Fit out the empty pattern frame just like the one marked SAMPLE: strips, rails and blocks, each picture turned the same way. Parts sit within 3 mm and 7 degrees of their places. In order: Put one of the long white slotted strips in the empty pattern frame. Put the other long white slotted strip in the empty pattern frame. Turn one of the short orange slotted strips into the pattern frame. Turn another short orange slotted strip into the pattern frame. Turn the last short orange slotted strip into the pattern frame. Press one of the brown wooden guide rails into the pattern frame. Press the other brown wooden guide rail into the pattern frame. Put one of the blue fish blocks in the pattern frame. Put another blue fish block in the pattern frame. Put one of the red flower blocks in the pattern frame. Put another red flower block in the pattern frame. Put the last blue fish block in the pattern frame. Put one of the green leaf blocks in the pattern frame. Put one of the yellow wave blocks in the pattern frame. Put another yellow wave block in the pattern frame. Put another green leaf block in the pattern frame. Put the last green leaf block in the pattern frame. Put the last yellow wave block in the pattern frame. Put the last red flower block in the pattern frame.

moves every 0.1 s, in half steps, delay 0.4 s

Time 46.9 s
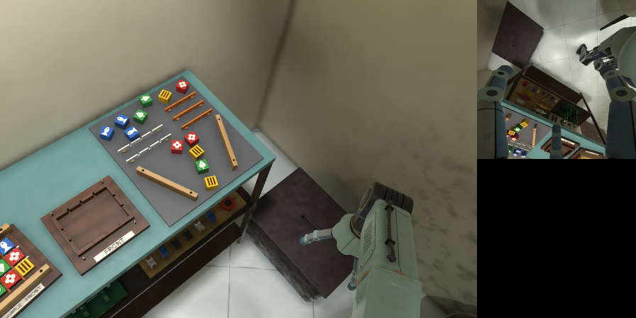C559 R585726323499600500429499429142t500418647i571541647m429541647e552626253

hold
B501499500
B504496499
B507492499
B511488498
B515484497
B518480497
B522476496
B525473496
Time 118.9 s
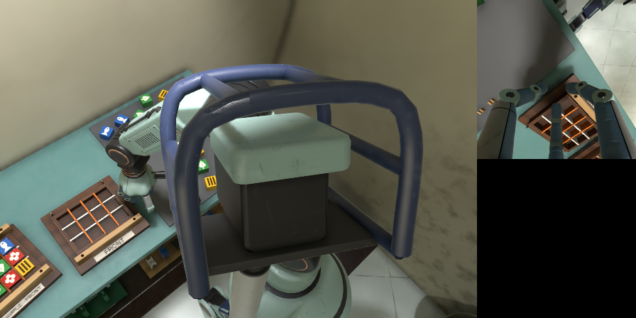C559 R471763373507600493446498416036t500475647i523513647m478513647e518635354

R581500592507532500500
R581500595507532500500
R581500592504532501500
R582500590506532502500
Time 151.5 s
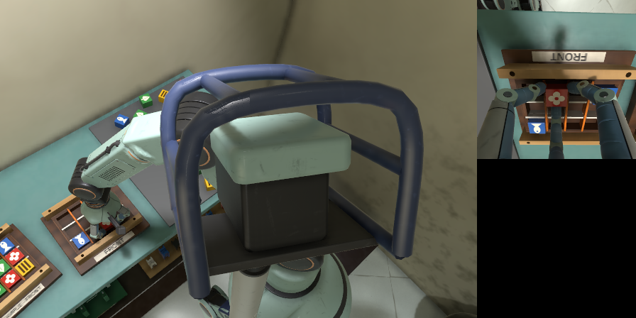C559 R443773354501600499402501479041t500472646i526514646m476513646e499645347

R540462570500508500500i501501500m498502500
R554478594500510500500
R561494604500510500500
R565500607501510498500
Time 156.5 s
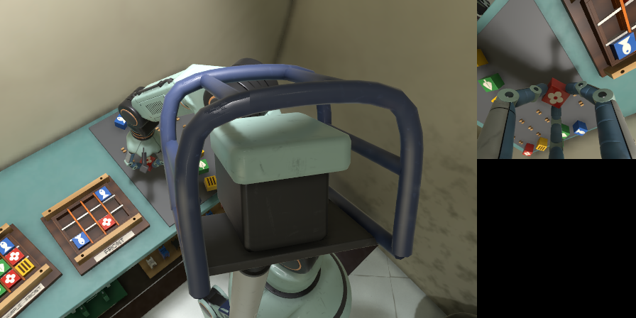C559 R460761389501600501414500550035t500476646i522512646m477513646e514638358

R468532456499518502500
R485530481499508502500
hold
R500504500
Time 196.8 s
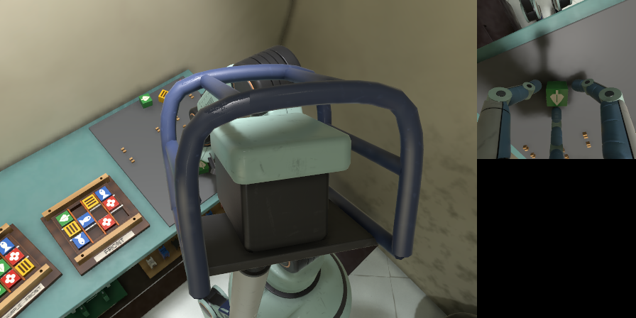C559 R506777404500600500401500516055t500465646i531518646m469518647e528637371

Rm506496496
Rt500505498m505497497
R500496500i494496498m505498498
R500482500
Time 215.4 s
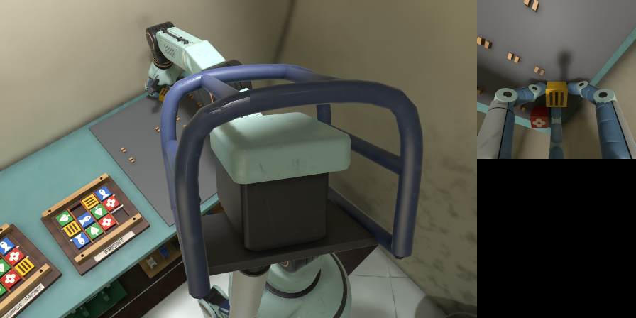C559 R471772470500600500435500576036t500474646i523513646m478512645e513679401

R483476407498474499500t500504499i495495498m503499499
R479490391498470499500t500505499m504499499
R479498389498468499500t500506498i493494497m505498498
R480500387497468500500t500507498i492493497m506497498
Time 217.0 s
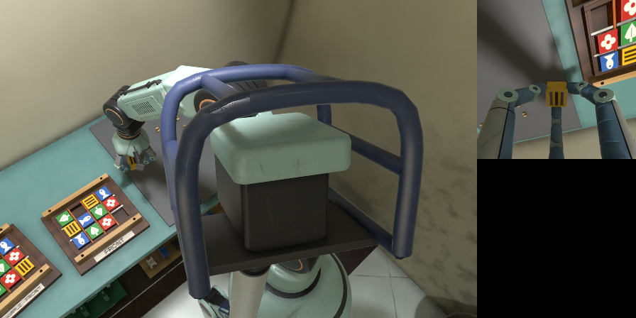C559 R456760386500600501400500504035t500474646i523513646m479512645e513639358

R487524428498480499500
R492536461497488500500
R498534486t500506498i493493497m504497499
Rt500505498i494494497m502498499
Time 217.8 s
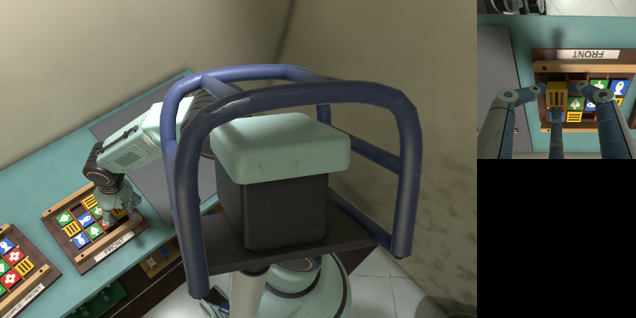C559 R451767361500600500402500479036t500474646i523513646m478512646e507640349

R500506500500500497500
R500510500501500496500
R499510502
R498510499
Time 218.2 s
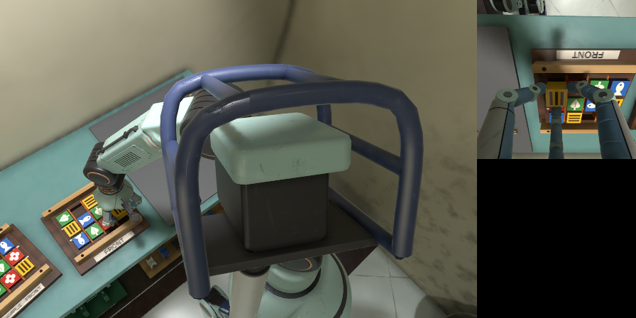C559 R451768361500600500402500479036t500474646i524513646m478512646e507640349

R500510500
R500508500
R500506500
R500504500
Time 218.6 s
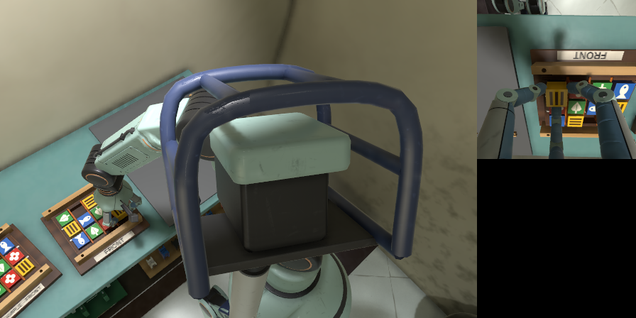C559 R451770361502600500402502479036t500474646i524513646m478512645e505641349

hold
Rt500507498i493493497m504497499
Rt500508497i492493496m505496498
Ri492492496
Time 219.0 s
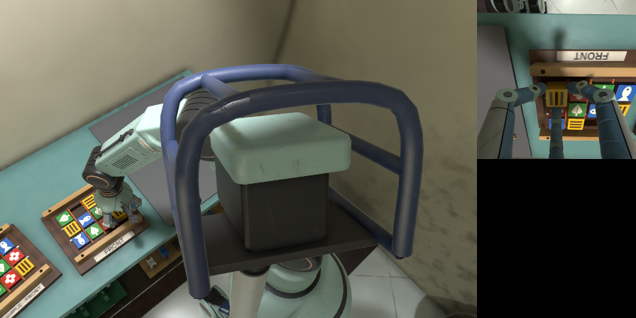C559 R451771361502600500402502479036t500474646i523513646m478512645e504642349

Rt500504499i496496499m503498499
Rt500500501i500500501m500501500
R500500500t500498500i502501500m498502500
Rt500497499i504502500m496503500
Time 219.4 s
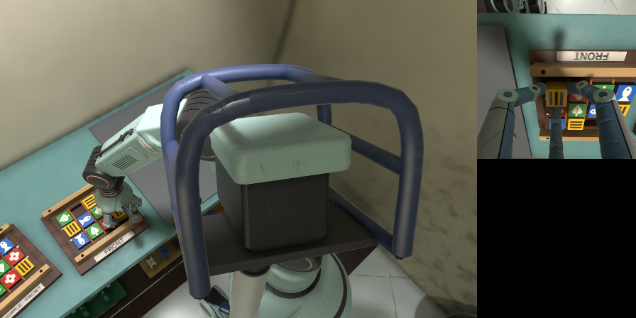C559 R451771361502600500402502479036t500474646i523512645m478512645e504642349

R500500500m497502500
R500498500t500498500
R500488503
R503472510500502500500i501501501m498501501
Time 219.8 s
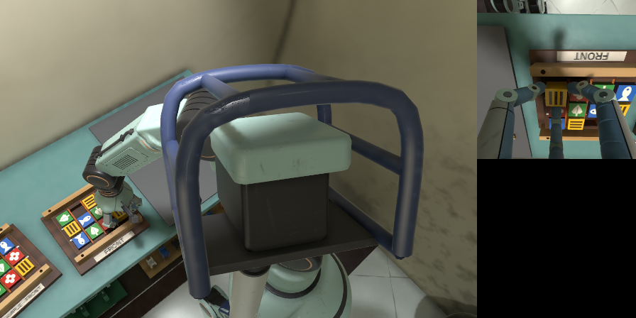C559 R451771361502600500402502479041t500470646i525514646m476514645e504642349

R507464533500508500500t500499501
R516470568500518500500m498501501
R526482595500524500500t500499500i500501500m499501500
R529494607500526500500m499501500
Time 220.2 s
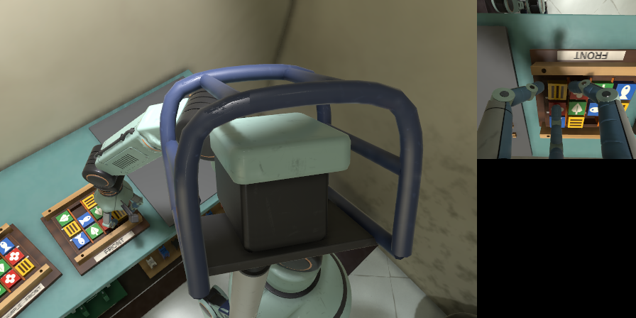C559 R451768362502600500402502480045t500469646i527515646m474514646e506640349

R529500610500528500500
R530500613503530500500
R531500614503530500500
R531500614503528500500
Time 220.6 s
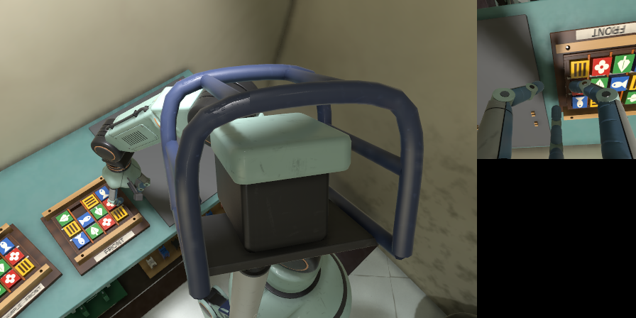C559 R456763380501600499400501496048t500468647i528516647m473516646e511639356

R530500613503528500500
R528502612502528501500
R529500610500528500500
R530500613501530498500
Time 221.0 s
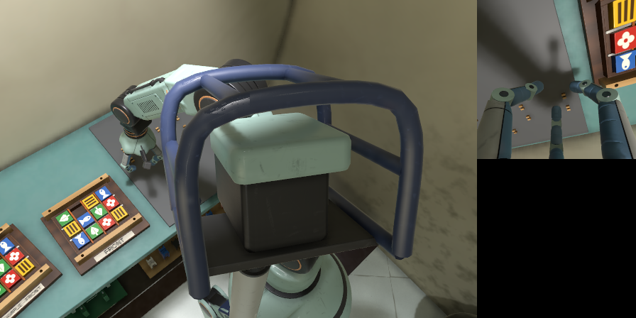C559 R464763408501600499402501521048t500468646i528516647m472516646e514642366

R531500611503530500500
R529502610503528500500
R529500610502528501500
R529500610502528501500
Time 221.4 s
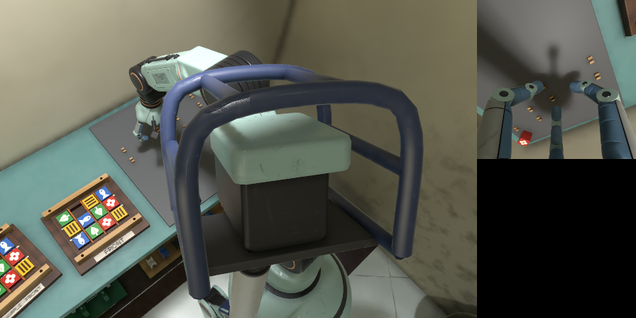C559 R470763429501600499408502539048t500468646i528516647m472516646e515649378

R530500613503528500500
R531502614503530500500
R529506607502528501500
R528512599502526501500
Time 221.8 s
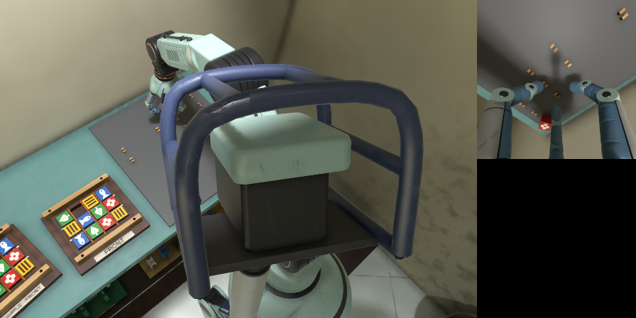C559 R478763457501600499420501560048t500468646i528516647m472516646e517659390

R520522576502520501500
R511534546502510501500
R504530521503504500500
R501514506
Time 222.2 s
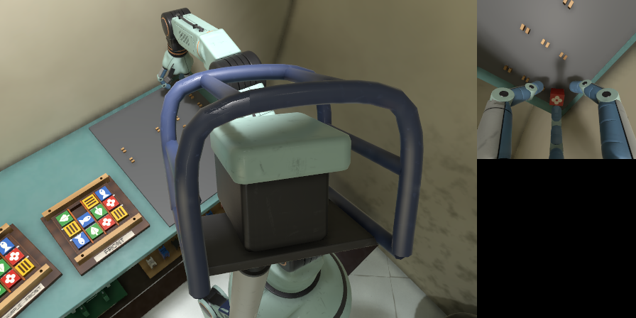C559 R485765479500600499434501575048t500468646i528516647m472516646e520675403

hold
hold
R498510499t500497500i503502500m497502500
R497522498
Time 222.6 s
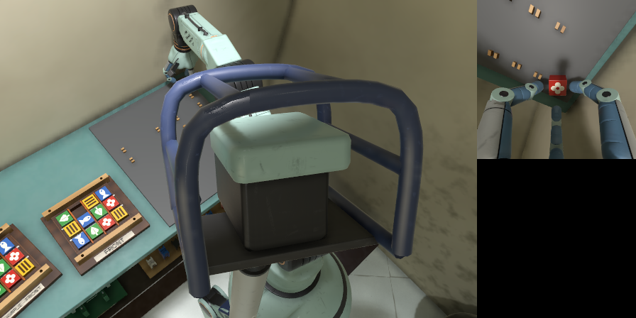C559 R486770483500600500437500578048t500468646i528516647m472516646e520684407

R498528499
R498526499t500499500
R500520500
R500512500
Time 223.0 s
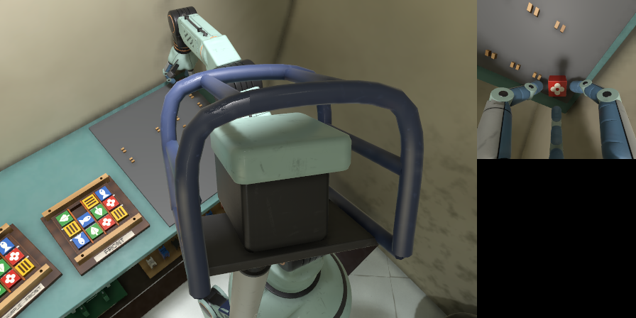C559 R485772483500600500437500578053t500466647i530517647m470517647e520685408

R500506500
hold
hold
hold
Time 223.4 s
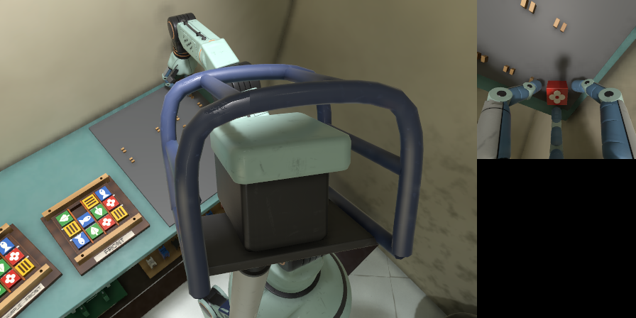C559 R485777483500600500437500577055t500465647i530518647m469518647e520687408

Rt500512500i490494500m510494500
hold
Rt500508500i493496500m507496500
Rt500503499i495497498m504498498
Rt500506497i492494496m507496497
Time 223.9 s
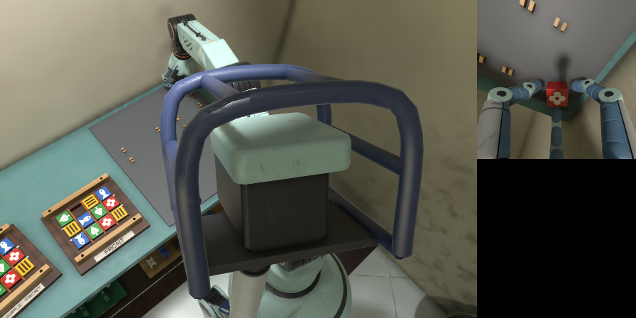C559 R485777483500600500437500577044t500471647i526515647m474515647e520687408

Rt500505497m506497497
R499498502i493495497
R500496500i494495497
R500484500
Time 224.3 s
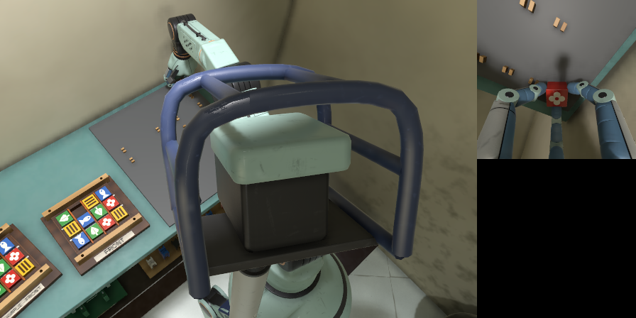C559 R485777483500600500437500577036t500474646i523514646m478513646e520687408

R500462500
R498442496500502500500
R495428486500506500500
R482436464500518500500
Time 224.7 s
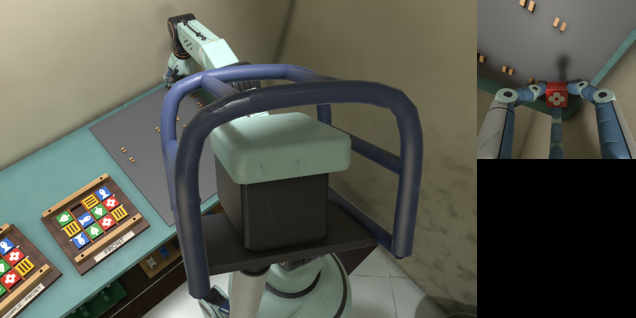C559 R485774483500600500437500577036t500474646i523514646m478512646e520686408

R463462429499534502500
R451484405499546502500
R445492393500552500500
R445498390498554499500t500507498i492494497m506496498
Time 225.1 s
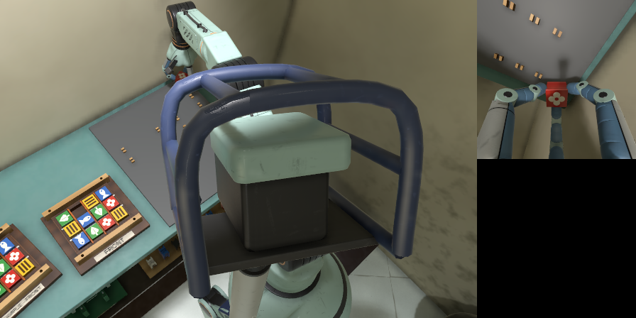C559 R483762479500600500442500582036t500474646i523514646m478512646e520676404

R445500388497554500500i491493496m507496497
R445500390499554502500t500508497
R445498390499554502500m507496497
R443498389497554500500
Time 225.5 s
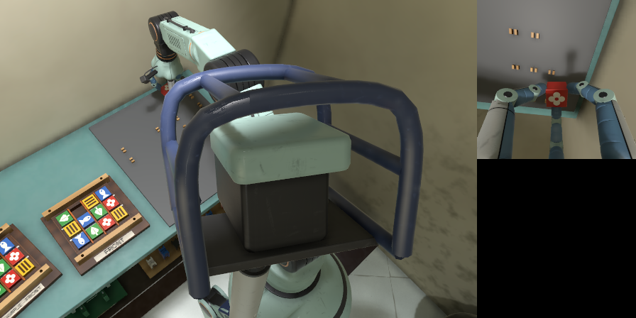C559 R470760454500600500481500598036t500474646i523513646m478512646e515661391

R445500390497554500500i491492496
R443500389500554500500
R445500390500554500500
R445500390499554502500
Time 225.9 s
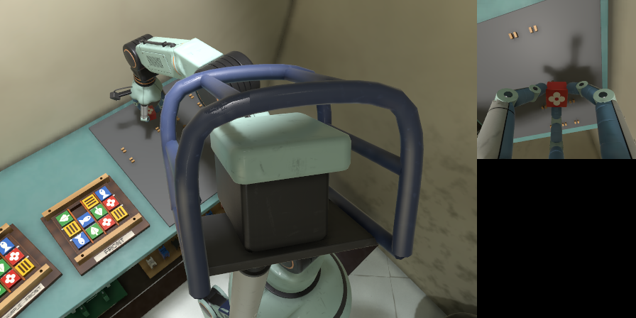C559 R459760433500600500516500599035t500474646i523513646m479512645e511653379

R447500392499552502500
R443498389499554502500
R443500389497554500500
R446500389497554500500
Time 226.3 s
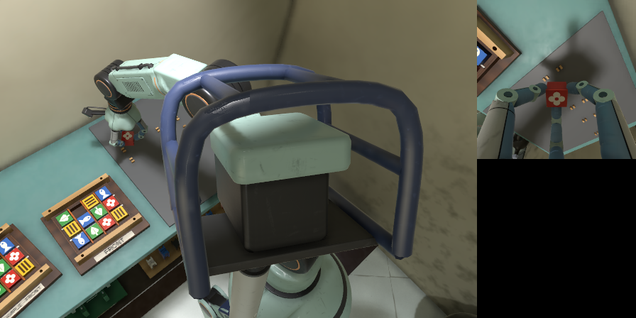C559 R447760410500600501554499584035t500474646i523513646m479512645e506649368

R445500390499554502500
R447504394499552502500
R451512402499548502500
R464524425499538502500
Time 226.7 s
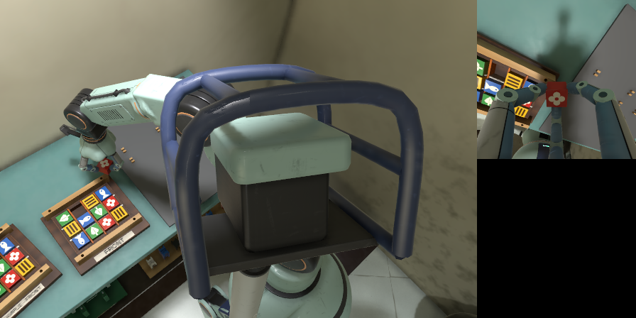C559 R433760383501600501586499552035t500474646i523513646m479512645e500648358

R479536459499522502500
R492536484t500506498i492493497m504496499
R496518495499502502500t500505498i494494497m502497499
R501504498
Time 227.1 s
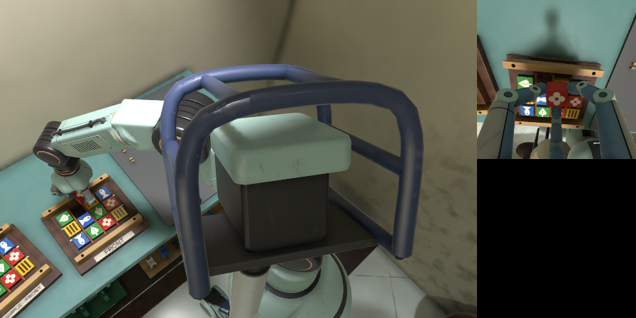C559 R424762365500600501597500524035t500474646i523513646m479512645e494651350

Rm503498499
hold
R497502500
R496506499498498499500
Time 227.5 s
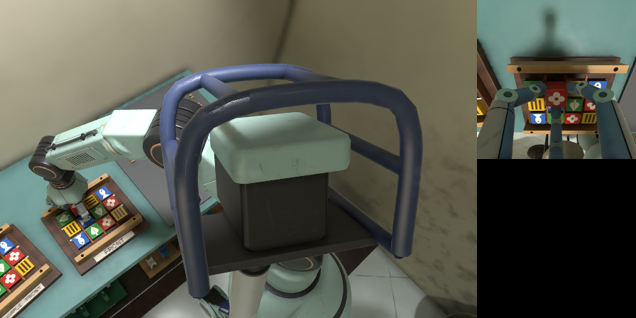C559 R423767363500600500598500520036t500474646i523513646m478512646e491653349

R498510499
R500510500
R500510500
R500510500
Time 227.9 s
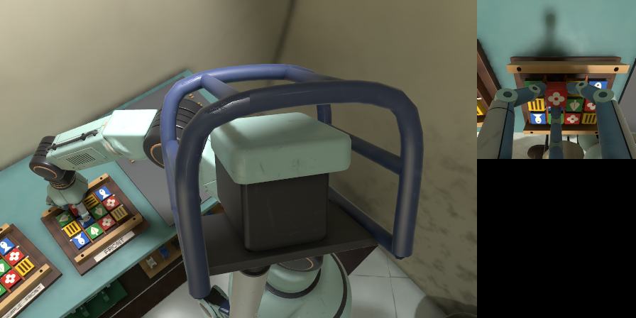C559 R422768363500600500598500521036t500474646i523513646m478512646e491654349

R500508500
R500506500
R500504500
R500502500
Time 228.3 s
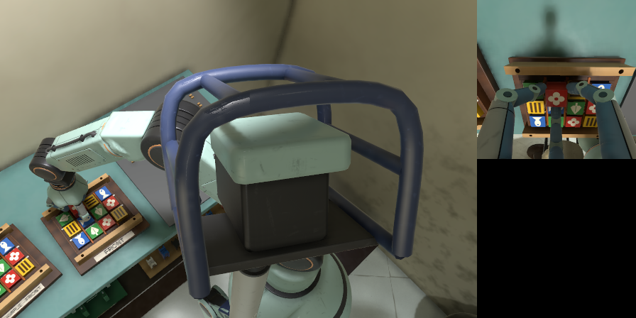C559 R422770363500600500598500521036t500474646i523513646m478512646e490655350

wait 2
Rt500503499i497497499m502499500
R500500500t500501500i499500500m500500501
Rt500498500i502501500m498501500
Rt500496500i503502500m496502500
R500500500
R500496500
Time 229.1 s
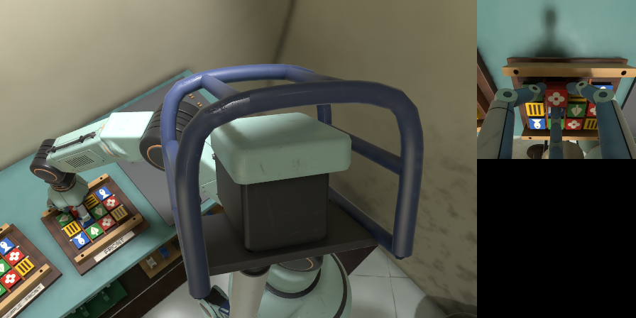C559 R422771363500600500598500521037t500473646i523513646m478512646e490656350

R500486500
R500474500i501501500m498502500
R500470500t500499500i501501500
R500468500
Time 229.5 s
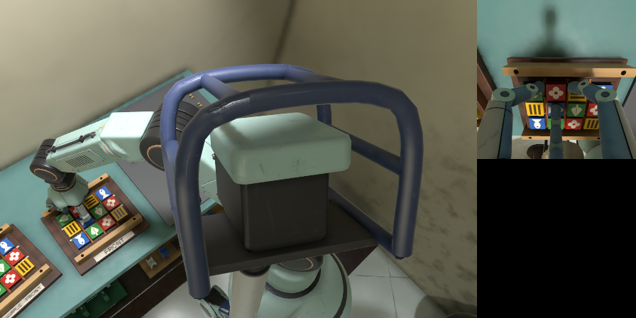C559 R422770363500600500598500521044t500469646i526515646m474514646e490656350

R500468500i501500501
R500472500
R500482500
Rm499501501
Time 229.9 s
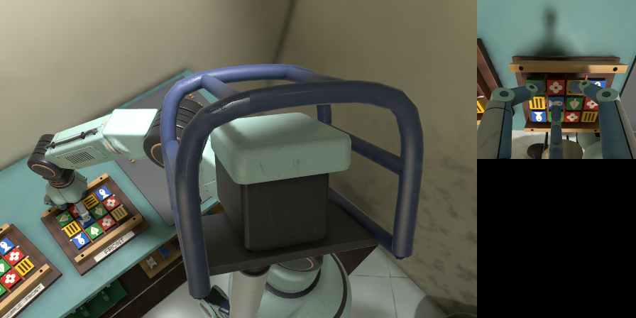C559 R422764363500600500598500521047t500468646i527516646m473515646e492653349

hold
hold
R515488496t500488501i511506500m490506500
R532474491t500476501i521512500m480512500
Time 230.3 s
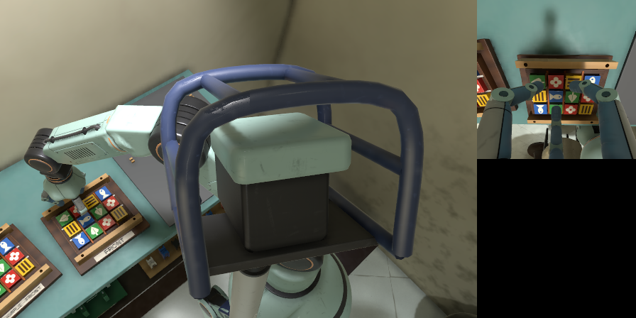C559 R422760363500600500598500521048t500468646i528516647m472516647e494651349

R552456487t500467500i529517499m471517499
R569444485t500464499i532519499m468519499
R582434482t500476500i521512500m479512500
R586432480t500486499i514508499m486508499
R586432480
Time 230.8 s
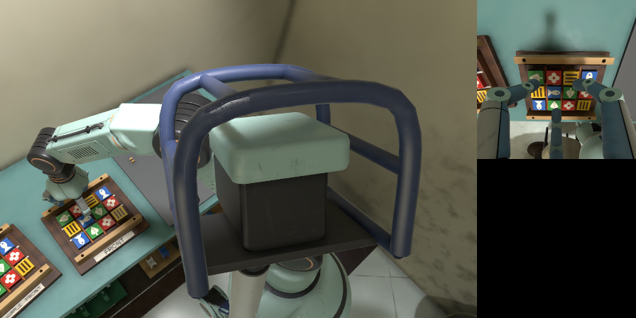C559 R427757362500600500598500521081t500451648i542524648m458524647e500645348

R576438482t500497499
R558452486t500499500
R540468490
R519484495
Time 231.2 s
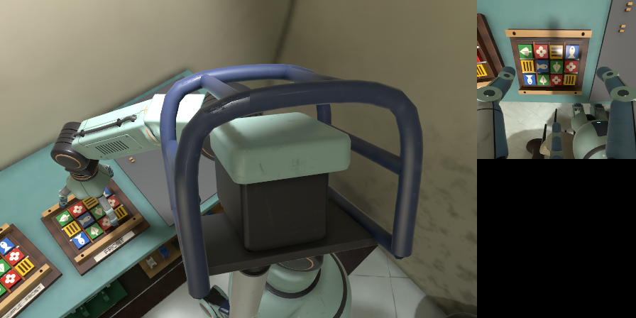C559 R444742357499600500598501521142t500420647i569540647m430540647e519632344

R506494499
R500500500
hold
hold
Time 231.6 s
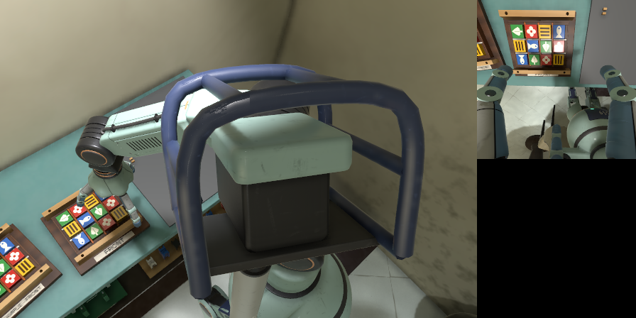C559 R456733354500600500598501521142t500418647i571541646m429541646e530627341

hold
hold
hold
hold
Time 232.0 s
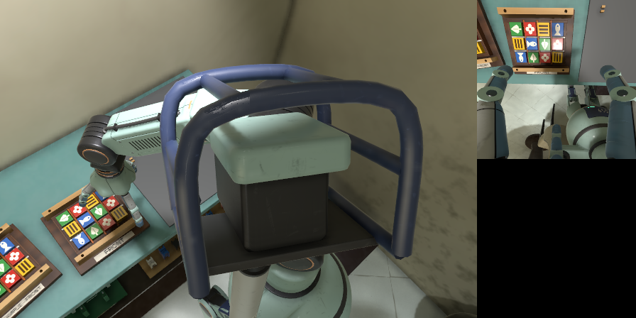C559 R456733354500600500598500521142t500418647i571541646m429541646e530627341

hold
hold
hold
hold
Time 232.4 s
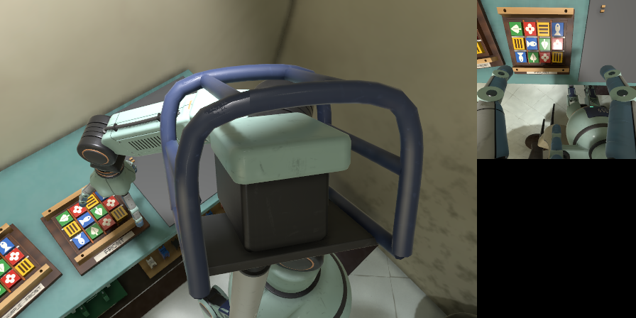C559 R456733354500600500598500521142t500418647i571541646m429541646e530627341

hold
hold
hold
hold
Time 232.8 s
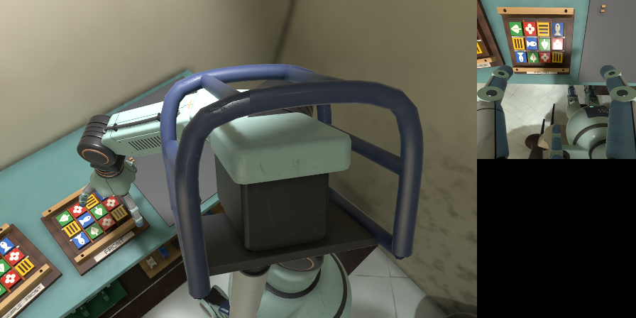C559 R456733354500600500598500521142t500418647i571541646m429541646e530627341

done
